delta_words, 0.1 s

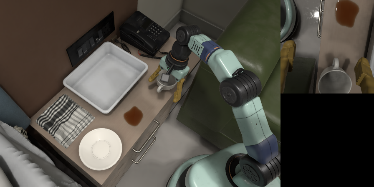R 110 681 419, -18 96 -19, -71 0 70, 100. Camera 811, 3 86 50, 100 -4 0

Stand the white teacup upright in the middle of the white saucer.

R right 6 down 4 away 22 tipnear 1 cw 9 tipleft 1
